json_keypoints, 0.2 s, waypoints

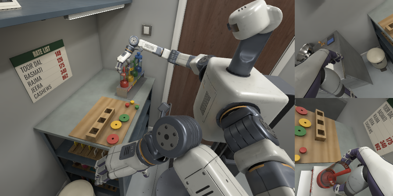R 574 -479 1074, -1 0 -100, 69 72 -1, 59, tips 15 9 125, 24 83 125, 6 84 125, -10 40 63, -21 39 57. L 400 310 1185, 0 0 -100, -100 0 0, 96, tips 15 12 123, 21 -106 124, 4 -106 125, -13 -107 122, -28 -104 102. Base. Camera 350 499 1589, 2 -79 -61, -99 -9 7
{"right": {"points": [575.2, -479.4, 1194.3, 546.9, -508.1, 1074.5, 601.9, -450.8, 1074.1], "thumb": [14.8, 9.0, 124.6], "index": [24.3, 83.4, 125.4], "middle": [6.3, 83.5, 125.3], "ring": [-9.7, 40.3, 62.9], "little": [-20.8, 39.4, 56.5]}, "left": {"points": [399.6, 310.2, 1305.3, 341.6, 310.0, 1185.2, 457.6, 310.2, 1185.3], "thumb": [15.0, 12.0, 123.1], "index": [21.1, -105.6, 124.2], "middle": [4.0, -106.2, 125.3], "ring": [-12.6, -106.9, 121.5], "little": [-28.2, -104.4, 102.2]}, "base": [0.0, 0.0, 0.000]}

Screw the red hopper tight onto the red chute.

{"right": {"points": [574.9, -479.6, 1193.9, 541.5, -480.3, 1074.1, 606.8, -477.5, 1073.7], "thumb": [16.8, 37.5, 120.5], "index": [22.9, 68.4, 123.4], "middle": [6.3, 67.5, 122.3], "ring": [-9.7, 40.3, 58.9], "little": [-20.8, 39.4, 54.5]}, "left": {"points": [400.2, 310.1, 1304.8, 342.2, 310.0, 1184.8, 458.2, 310.1, 1184.8]}, "base": [0.0, 0.4, 0.000]}
